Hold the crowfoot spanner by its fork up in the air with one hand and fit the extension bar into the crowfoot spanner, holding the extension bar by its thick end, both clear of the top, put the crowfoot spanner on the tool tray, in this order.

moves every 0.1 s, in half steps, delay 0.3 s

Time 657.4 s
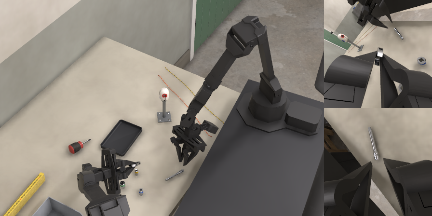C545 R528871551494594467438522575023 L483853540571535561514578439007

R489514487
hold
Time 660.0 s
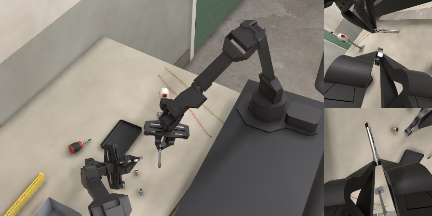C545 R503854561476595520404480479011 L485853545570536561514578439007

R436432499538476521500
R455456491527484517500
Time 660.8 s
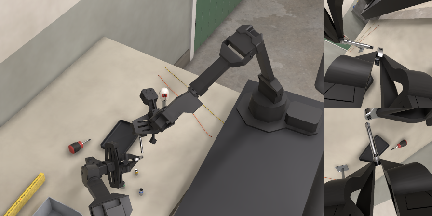C545 R486839565452576544418480446011 L486853546570536561513578439007

R489486510504506499500 L497432522514486510500
R484482515507508496500 L495422530519476515500
R481478520509512496500 L493406537522470522500
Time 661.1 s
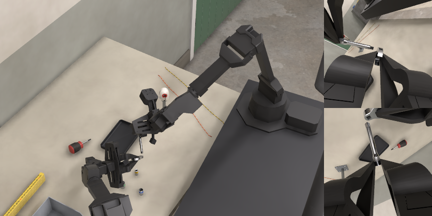C545 R486839565452576544418480446011 L486853546570537561513578439007

R479474520509510496500 L493406539522468522500
R482476516507510497500 L494418534519472517500
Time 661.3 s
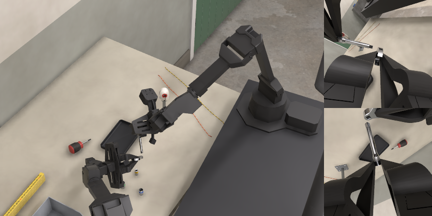C545 R485838565453576546418482446011 L485855546568537563514578439007

L496426526516482512500
R490484506
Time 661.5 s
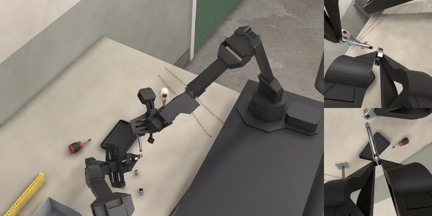C545 R484838566456575549416485448011 L485853548562538568515580442007

hold
L499432512
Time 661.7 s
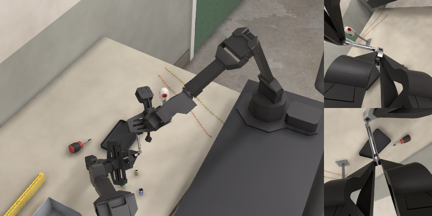C545 R483837568458575552415487449011 L485851550554540574515582445007

R494486501 L499434512
R495476497496500509500 L497442512512500503500
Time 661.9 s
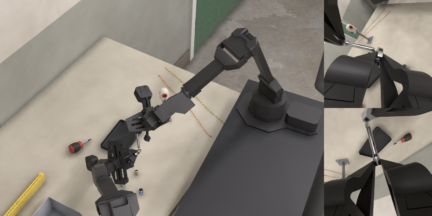C545 R483836568459575553414488450011 L484851551551540576516582446007

R497466493493498513500 L498452510510500502500
R498464491492498515500 L498454510
R498466489
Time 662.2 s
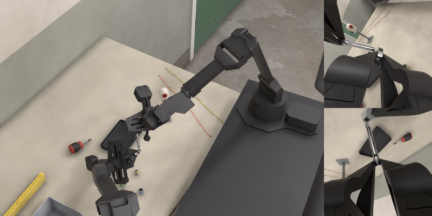C545 R483836568459575553414488451011 L484851551551540576516583446007

R498476491496498509500
R498494491499498504500
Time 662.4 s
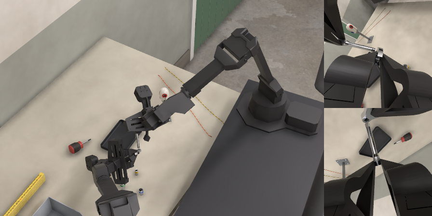C545 R483837568459575553414487451011 L484851551551540576516583446007

R500500492500498500500 L495450511
R502502490 L495444513510500500500
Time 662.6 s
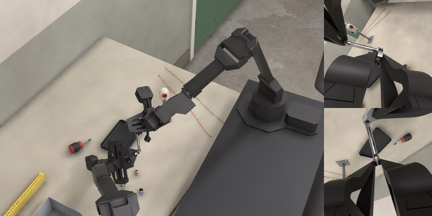C545 R483837568458574552414486451011 L484851551551540576516583446007

R505506487502498499500 L492432515512498501500
R508510483 L492422519514498501500
R508510483502498499500 L490420518
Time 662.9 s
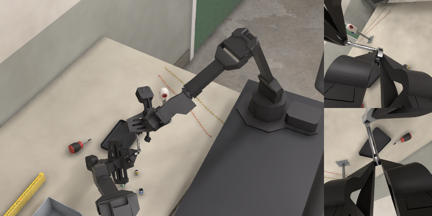C545 R483837568458574552414485451011 L484851551551540576516583446007

hold
hold
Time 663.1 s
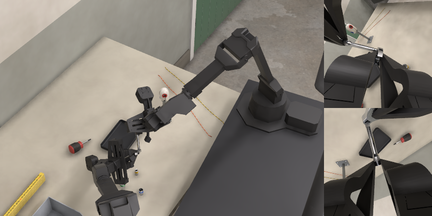C545 R483837568458574552414486451011 L484851551551540576516583446007

hold
R500494492498498501500 L492434517514498501500
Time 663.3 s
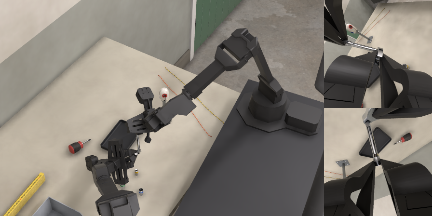C545 R483837568458573553414486451011 L484851551551541576516582446007

R496480499494498507500 L495446513510498500500
R496472499492498508500 L495450513
R497464495
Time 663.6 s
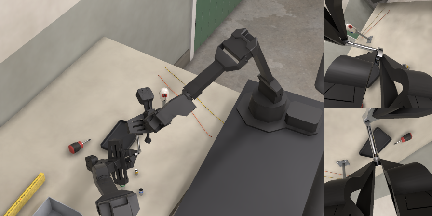C545 R484838568457573553414486451011 L484851551551541576515582445007

R496456489491498510500
R495454485494500509500
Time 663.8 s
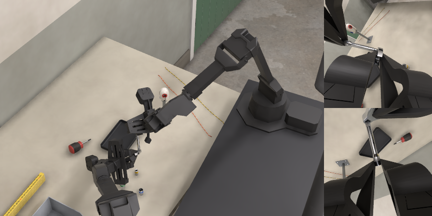C545 R483838568457573553414486451011 L484851551551541576515582445007

R497470485496500507500 L495452511
R499486485497500503500 L495452511
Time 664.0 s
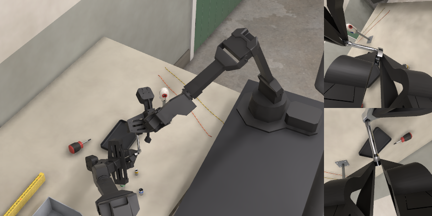C545 R483838568457573553414485451011 L484851551551541576516582446007

R501498486498498501500 L495448513
R504504484498498500500 L494442515512500501500
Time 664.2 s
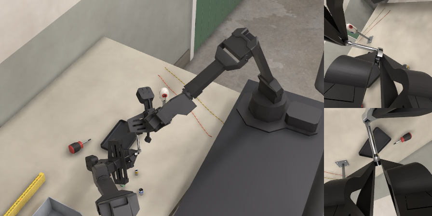C545 R483838568457573552414485451011 L484851551551540576516582446007

R504506482500496500500 L492432517514498501500
R503504478502496500500 L492422519
L489420520516498502500
hold
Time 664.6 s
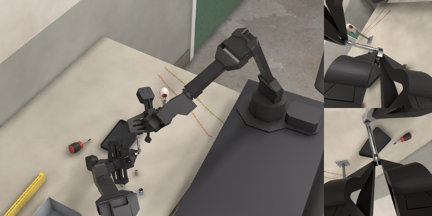C545 R484837568457573553414485451011 L484851551551540576516582446007

hold
R498490489497498503500 L492436517512498501500
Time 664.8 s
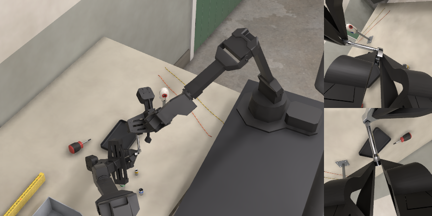C545 R483837568456573553414485451011 L484851551551540576516583446007

R495474495496500507500 L493448513510498500500
R493462494494500509500 L495452513
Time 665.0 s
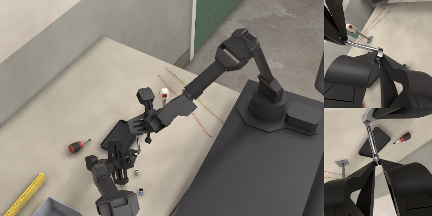C545 R483837568456572554415485450011 L484851551551541576516582446007

R492454492493500511500
R494466490494500507500
R496482489497500503500
R497488487 L495454511
R497490487 L495454511
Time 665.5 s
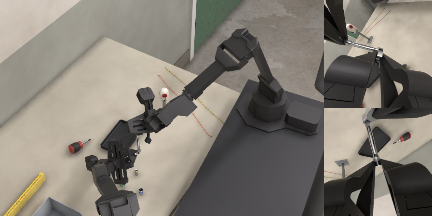C545 R483837568456572554415485450011 L484851551551540576516583446007

R497492485 L495450513
R500496484 L495444513
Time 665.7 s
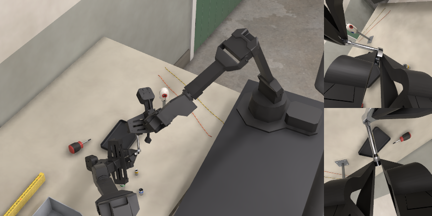C545 R483837568456572554414485451011 L484851551551540576516583446007

R500498482500498502500 L494434517512498501500
R500500482501496502500 L492424519516498502500
R500500482 L491422520
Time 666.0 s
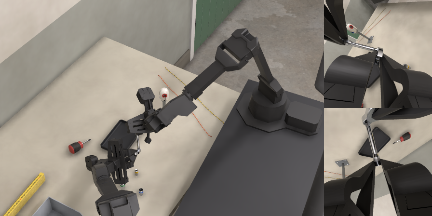C545 R483837567456572554414485451011 L484851551551540576516583446007

hold
hold
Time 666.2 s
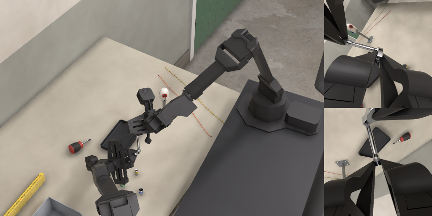C545 R483837567456572554414484451011 L484851551551540576516582446007

hold
R507512479500496498500 L493408523518498500500
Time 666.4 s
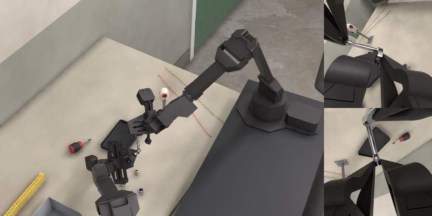C545 R483837567455571554415485450011 L484851551551540576516583446007

R512520476501494496500 L490392524520496501500
R517524473503494497500 L490382526522496501500
R519526472503494495500 L487372530524496502500
R521526472 L487370530
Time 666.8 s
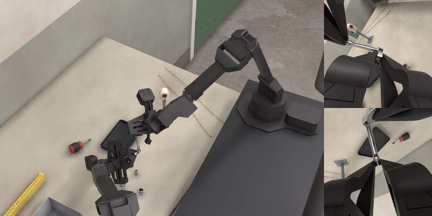C545 R483837567455571554415485450011 L484851551551540576516583446007

R518522476499496494500 L487374528
R508498483496498499500 L488398524520496501500
